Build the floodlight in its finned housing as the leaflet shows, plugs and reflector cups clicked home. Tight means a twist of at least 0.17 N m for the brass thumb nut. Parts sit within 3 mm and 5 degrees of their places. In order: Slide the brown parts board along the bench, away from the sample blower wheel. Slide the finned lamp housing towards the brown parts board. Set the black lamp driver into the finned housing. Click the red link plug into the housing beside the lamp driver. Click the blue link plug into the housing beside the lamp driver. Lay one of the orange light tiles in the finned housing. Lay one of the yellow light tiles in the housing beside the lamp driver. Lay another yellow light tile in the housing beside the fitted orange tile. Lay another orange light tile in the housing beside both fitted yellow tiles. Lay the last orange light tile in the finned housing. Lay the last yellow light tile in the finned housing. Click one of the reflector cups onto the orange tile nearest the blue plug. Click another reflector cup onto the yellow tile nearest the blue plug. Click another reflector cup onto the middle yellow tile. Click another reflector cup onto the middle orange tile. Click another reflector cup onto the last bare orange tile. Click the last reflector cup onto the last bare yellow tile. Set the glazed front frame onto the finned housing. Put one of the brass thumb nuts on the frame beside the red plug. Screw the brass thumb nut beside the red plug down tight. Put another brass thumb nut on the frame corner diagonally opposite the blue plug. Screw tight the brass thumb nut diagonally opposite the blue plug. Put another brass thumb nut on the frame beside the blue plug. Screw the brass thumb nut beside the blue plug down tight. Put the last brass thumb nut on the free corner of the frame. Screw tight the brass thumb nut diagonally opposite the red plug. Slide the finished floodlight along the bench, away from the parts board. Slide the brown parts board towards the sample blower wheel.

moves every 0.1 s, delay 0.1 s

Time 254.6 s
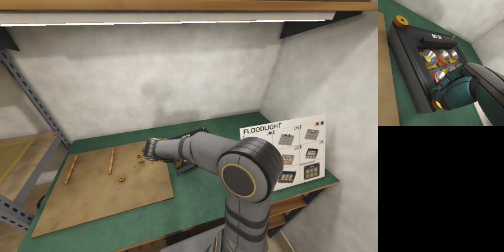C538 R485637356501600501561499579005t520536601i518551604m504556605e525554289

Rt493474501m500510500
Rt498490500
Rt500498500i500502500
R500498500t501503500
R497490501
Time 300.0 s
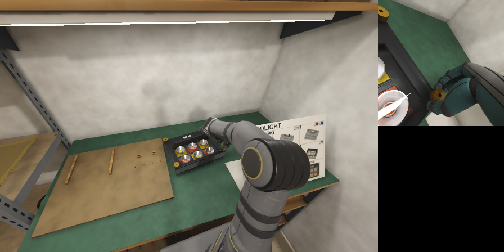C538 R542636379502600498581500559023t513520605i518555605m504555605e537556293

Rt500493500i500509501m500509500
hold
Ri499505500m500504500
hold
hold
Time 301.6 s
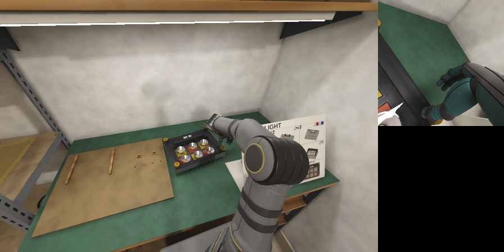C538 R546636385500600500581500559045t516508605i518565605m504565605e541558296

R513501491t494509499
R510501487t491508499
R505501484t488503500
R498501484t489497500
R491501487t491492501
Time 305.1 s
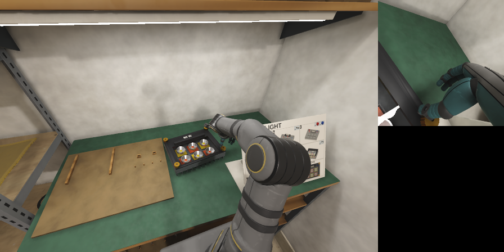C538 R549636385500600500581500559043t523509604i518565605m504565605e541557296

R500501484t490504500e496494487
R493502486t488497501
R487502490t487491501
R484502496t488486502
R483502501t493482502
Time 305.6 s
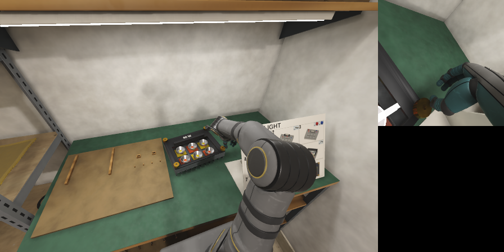C538 R549636380500600500581500559024t512529602i518565605m504565605e539556292

R486502507t499480503
R490501512t505483502
R496501514t509489501
R502500514t511496501
R507500512t511502501
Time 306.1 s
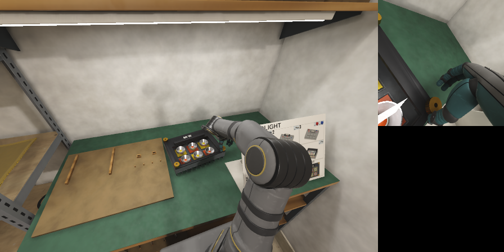C538 R545636382500600500581500559049t504504604i518565605m504565605e540557295

R512500508t509506501
R514500503t506510501
R515500498t503512500
R513500492t499514500
R510501488t495514500
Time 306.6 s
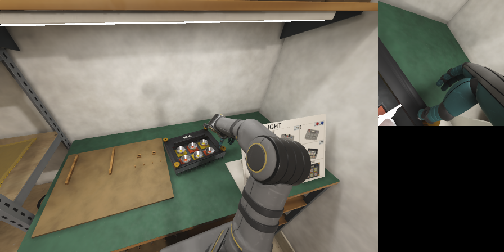C538 R548636385500600500581501559049t520504605i518565605m504565605e542558296

R506501485t491512500
R501502484t488508500
R495502485t485501500
R489502489t486493501
R489502493t488487501
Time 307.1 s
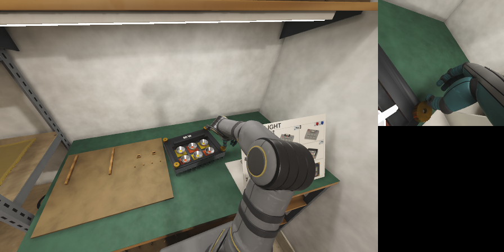C538 R550636381500600500581500559024t519529602i518565605m504565605e539556293

Rt492482502
Rt497480502
Rt501483501
Rt504488501
Rt506495501
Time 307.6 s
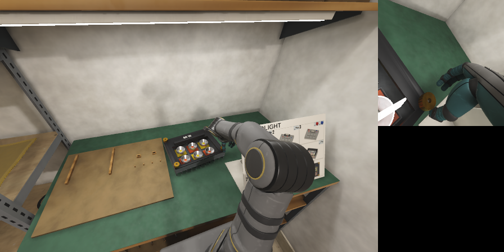C538 R547636379500600500581500559041t505511604i518565605m504565605e538555292

R499500500t506503501
R496500503t504507500
R492500505
R491500510t503506500
R493500513t505506500
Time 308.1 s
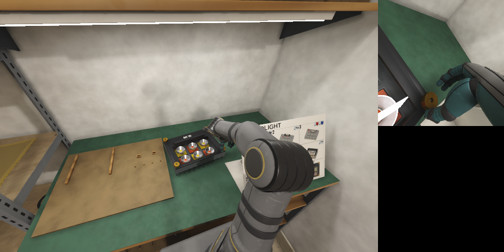C538 R546636380500600500581500559044t509509604i518565605m504565605e538556293

R498500515t505507500
R504500515t505508500
R509501512t504509499e510506509
R513500508t502510499
R515500502
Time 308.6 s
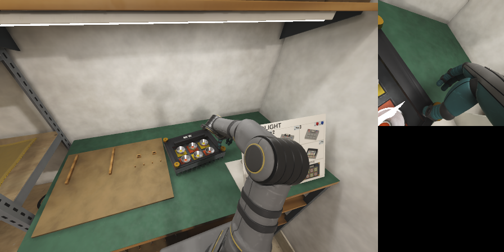C538 R545636384500600500581500559042t515511605i518565605m504565605e541558296

R515500497t498507500
R513500492t496504500
R509501488t494502500
R504501486t492498500
R498502485t491494500
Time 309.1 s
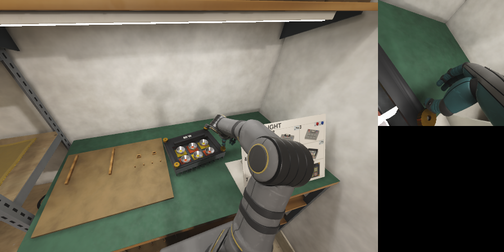C538 R550636384500600500581500559031t519522604i518565605m504565605e542557295

R492502487t490490501
R488502489t489485502
R485502488t489480502
R483503487t489474503
R480504490t490468503
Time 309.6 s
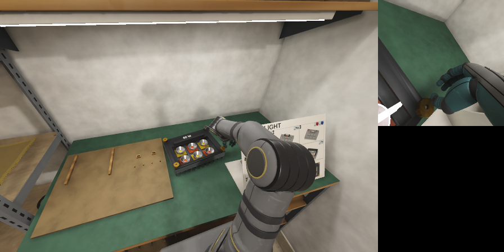C538 R548636380500600500581500559020t515533601i518565605m504565605e539556292

R479505495t492462503
R481505498t494456502
Rt498452502
Rt502449500
Rt506450499
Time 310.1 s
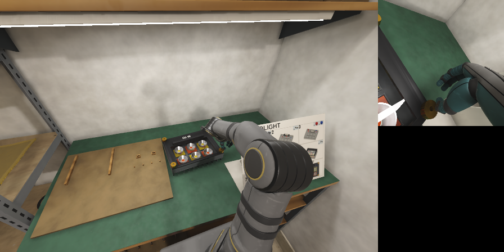C538 R544636379500600500581500559022t503531600i518565605m504565605e537555292

Rt510451498
Rt515455498
Rt518458497
Rt521460497
Rt522463497
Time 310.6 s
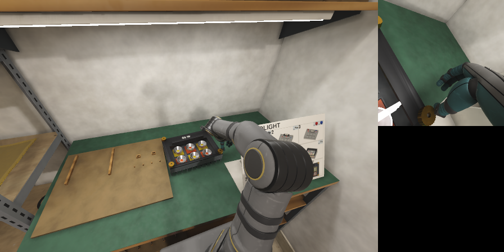C538 R544635379500600500580500559028t502525603i518565605m504565605e537555292

R487508499501497500500t516470500i500497500m500497500
R483507502501484500500t510484501
R480508501501470500500t509488502i500497500m500497500
R476509490500460501500t510487502i500500501m500500501
R475509479500458501500t512491504i500496500m500498500
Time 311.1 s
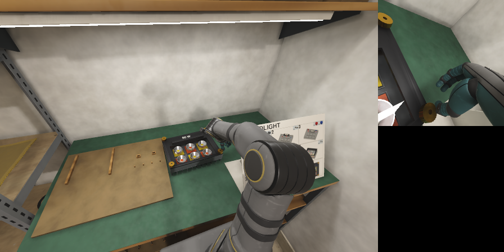C538 R542636380501600500572500570021t501529600i518563605m504563605e536555290

R479508479501469500500t513483506i500499500m500499500
R484507485501482500500t514474508
Rt515466510
Rt517461510
Rt519461509
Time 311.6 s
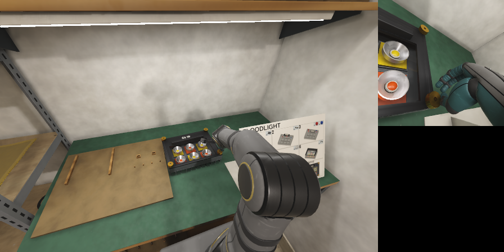C538 R538637375500600500541499591006t502543596i518561605m504562605e530552281

Rt521454508
Rt523450506
Rt525450505
R489509494t525449502
R486510491t525449500
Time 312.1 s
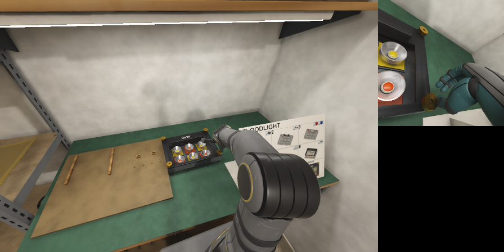C538 R538636375501600501540499592013t505536600i518562605m504562605e530552281

R483512487t524449499
Rt524451499
R484513487t524449497
R498500501500500500500t524449498i500498500m500498500
hold
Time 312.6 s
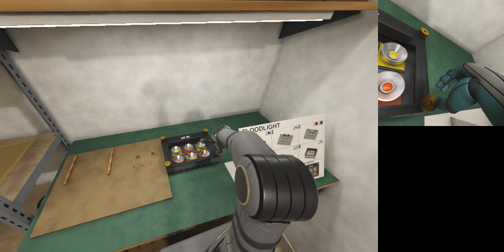C538 R537636374501600501540499592014t504535601i518562605m504562605e528552279

Rt525452498
Rt521460497
Rt521466496
R492502496500501500500t521471496
Rt520474496
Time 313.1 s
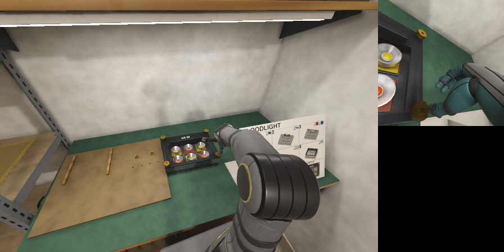C538 R539635375501600501539499592030t508517605i518560605m504560605e529552280

R492502496t519478497
Rt518481497
Rt518484497
Rt517486498
Rt516488498
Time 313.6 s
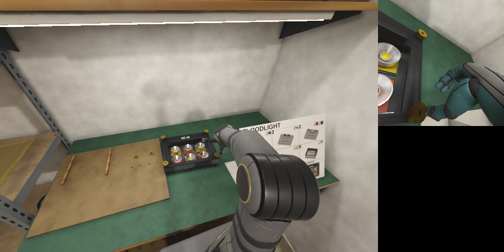C538 R539635375501600501539499592034t511513604i518560605m504560605e529552280

Rt514490498
Rt513492499
Rt512494499
Rt510495500
Rt510496500
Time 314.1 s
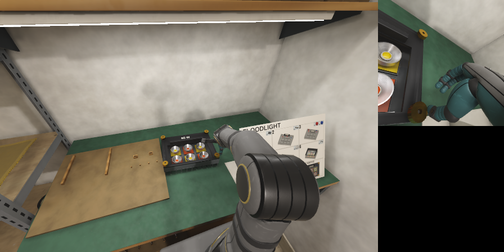C538 R539635375501600501539499592033t510514603i518560605m504560605e529552280

Rt511497500
Rt510498500
Rt509499501
R495497500t509494501i500504500m500504500
R495490500
R490487495t510493501i500504500
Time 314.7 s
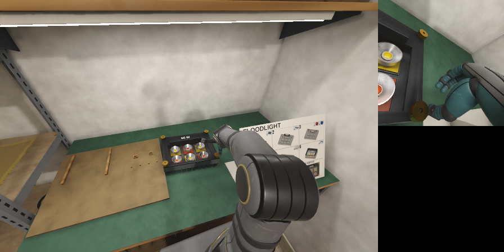C538 R539635375501600501539499592031t510516603i518560605m504560605e529551280

R483488485
R479497478499500501500t505495502m500501500
R481506477t496502501
R486512482t494504501
R491516490
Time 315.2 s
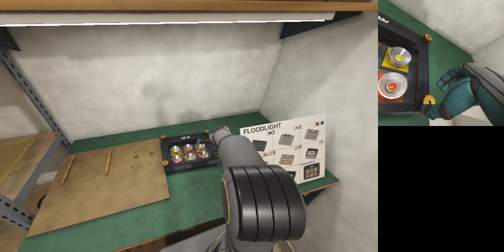C538 R534633369501600501539499592041t517510605i518564605m504564605e522551274

R496514496t498502500
hold
hold
R500502500
hold
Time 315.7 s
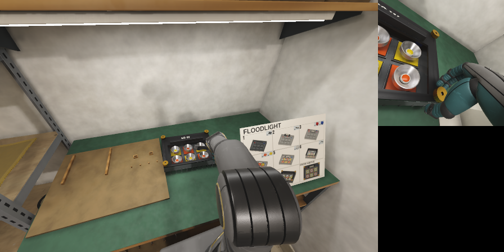C538 R531637367500600500539500592037t513514605i518564605m504564605e520551273

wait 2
R503500502t500502500i500498500m500499500
R505499504t500507499i500496499m500498499
R505499504t500511498i500493499m500496499
Rt500511498i500493499m500496499
Rt499497501i500501501m500500501
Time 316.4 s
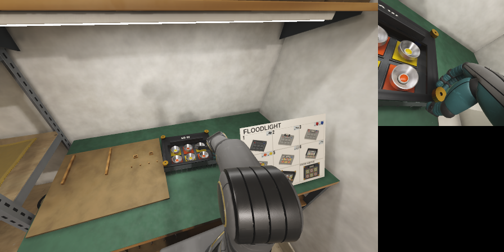C538 R532637367500600500539500592029t513520604i518560605m504562605e521551274

Rm500501501
Rt500492501
Rt500497500
Rt500505500i500496500m500497500
R501499501i500494500m500495500
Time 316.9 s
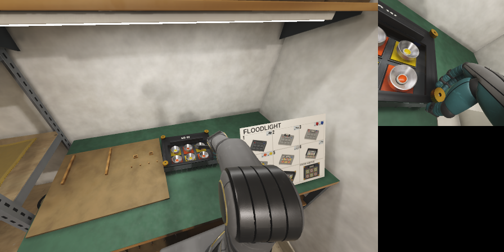C538 R532637367500600500539500592032t513517605i518561606m504562605e522551274

R502499502t500506500i500493500m500495500
Rt500505500m500495500
Rt500505499i500496499m500499500
Rt502520493i499487495m500495498
Rt504531486i499480491m500491496
Ri499481492
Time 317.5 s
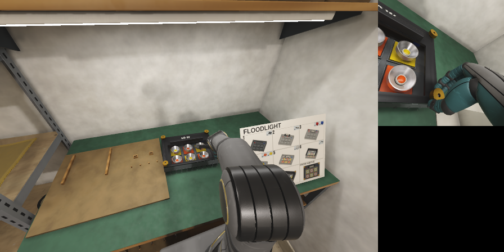C538 R533637368500600500539500592019t513524605i518554605m504556605e522551274

R502499501500502500500t504531486i499480492m500491496
R502499501499513500500t504532484i499479491m501490496
R502500501499524500500t504531485i500480491
R503500500499534500500t504527488i500482493m501492497
R503499501501539500500t504523491i498486495m500492497
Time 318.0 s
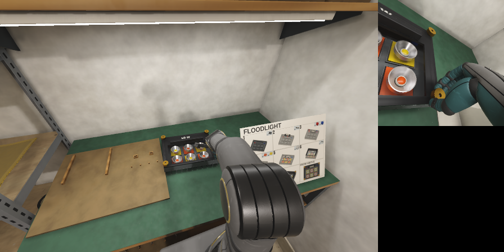C538 R533637368500600499548501588016t512526604i519553605m504556605e523551276

R502498502501540499500t504519493i496489496m500493497e542506531
R504498501501541499500t507516494i497490496
R504499500501541499500t509514495i498491497m500493497
R504499500500542499500t510514496i498492498m500493498
R504499499500542499500t511520493i498490496m500492497
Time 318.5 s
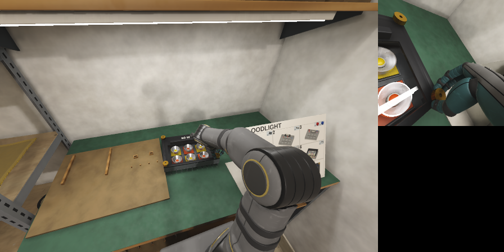C538 R532637368499600500585501553017t507525603i519552605m504557605e536553286

R504499498499542499500t512526490i497487495m500490497
R504499496499542499500t505522491i498489495m500490496e508519536
R503499495499540499500t501522490i498488495m501486495e506519532
R501499495499529499500t496512494m501491497
Rt496506498i500492497m500493498
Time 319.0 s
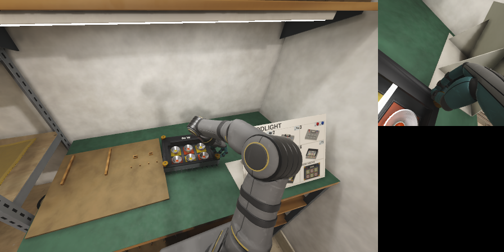C538 R533637368500600500600500500000t519540599i517546603m504554604e541560301

Rt495500501i501495499m499495499
R498500496499503500500t495496502i501498499m499496499
Rt494494503i500499500m500497499
Rt494492503i499499500
R497500497t494492503i499500500m500498499
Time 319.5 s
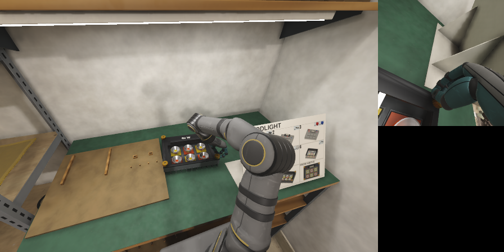C538 R534637368501600500599499486000t520539600i518547604m503554605e541562304

Rt493488504i500504501m500501500
Rt493481504i501512501m500507500
Rt493477503i501516501m500510500
Rt492475503i500513500m500509500
Rt491477501
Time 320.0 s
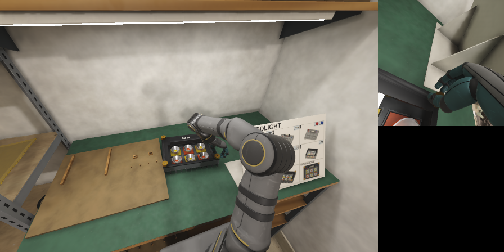C538 R533636368500600499599500485024t517524604i518561606m504562605e541562304

Rt497491500
Rt500499500
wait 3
Rt500501500
hold
hold
R500500500500488500500t500501500
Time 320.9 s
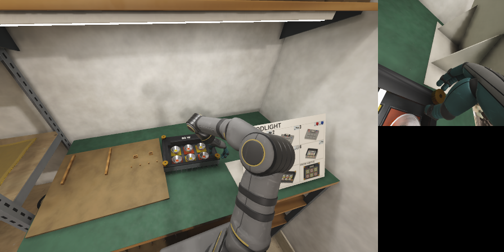C538 R533637368500600499599500485040t513513604i518565605m504565605e541562304

R499500500500476500500t501514498i500491499m500495499
R500500498500466500500t500502500i500498500m500498500
R501499496500464500500t501511498i500493499m500496499
R502500496500472500500t500497501i500502501m500500501
hold
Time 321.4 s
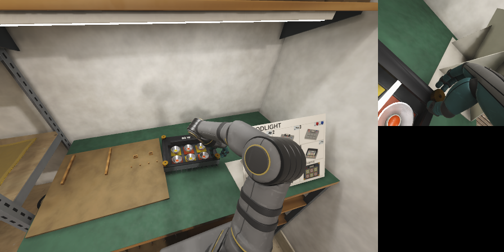C538 R533637367500600500598500519026t513521603i518559605m504562605e540558297

Rt499495501
Ri500501500
hold
hold
R500499501t500504500i500496500m500496500e503501501
Rt500506500i500494500m500494500e503501501
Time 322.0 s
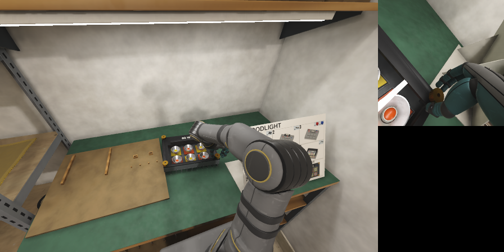C538 R533637366500600499596500529033t513517605i518562606m504562606e538556292

R500499501i500494500m500494500
Rt500505500i500494500m500494500
Rt500504499i500496499m500498499
Rt502520493i500487495m500494497
Rt504532486i499480491m500490495
Rt504534483i499479490m500489495
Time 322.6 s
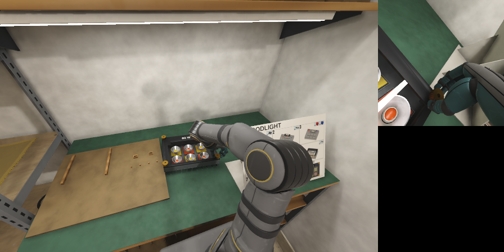C538 R533636367500600499596500529018t513523604i518553605m504555605e539556293

Rt505537479i499476488m501488494
Rt505540476i500474486m501486494
Rt506541474i501472485m501485493
Rt505538478i500475487m501487494
Rt504533482i499478490m501488495
Rt503528487i499482492m500491496
R501499500500502500500t501524490i499485494m500492497
R501499500500512500500t501521492i499488495m500494497
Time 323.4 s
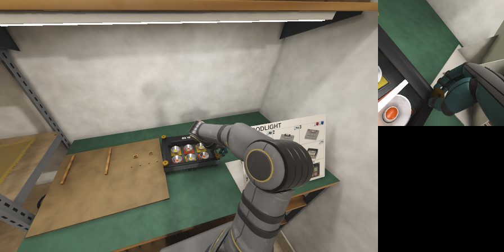C538 R533637367500600499596500529016t514525604i518552605m504554605e539556293

R502499499500523500500t501518493i500489496m501495498
R502499500500532500500t501518494i499490497
R502499499500536500500t502522491i498487495m500492497
R501499499500538500500t505530487i498483493m500489496e505518530
R501499498499539500500t508531486
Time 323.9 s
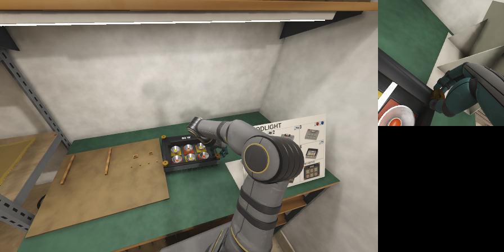C538 R533636367500600500600500501017t509524604i518552604m504555605e540559299

R501499497499540500500t510532485i499483492m500487495
R501499497499540500500t512531486i499484493
R501499496499540500500t514529487i498486494m500488495
R501499497499538500500t516527488i496488495e492511517
R500498497499528500500t518524490i496491496m500489495
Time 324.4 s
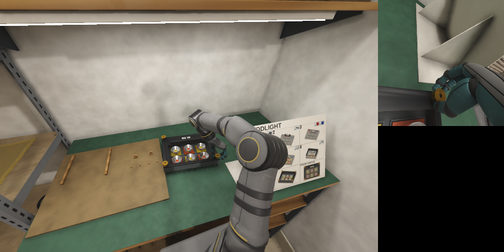C538 R534637367499600500587501451013t503526602i521548603m504556605e541566309

Rt519522492i497493497m500490496
R499498496500508500500t520520493i497494498m500491497
Rt520518494i497495498
Rt517517494i497496498m500491496
Rt503515495i499491497m501486495
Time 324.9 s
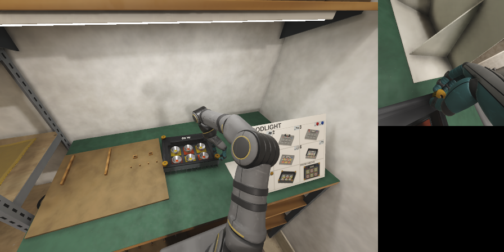C538 R534637367500600500574500432009t518530602i518548603m503556605e539568312

Rt494510497i499490497m501490497
R495498498t495505498i499492497m501492497
Rt493493502i500503500m501500499
Rt491478505i500516502m501510500
Rt491471505i500521502m501513500
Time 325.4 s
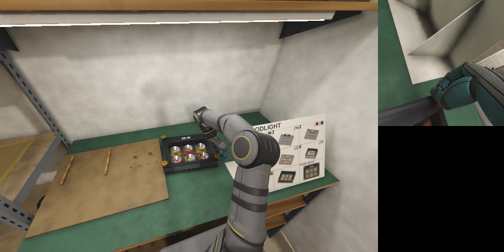C538 R534637366500600500573500431000t522540599i517546603m503555605e539568312

Rt489468505i500518501m500512500
Rt492477500i500509500m500506500
Rt498493500
Rt501501500
R500496500t502505500
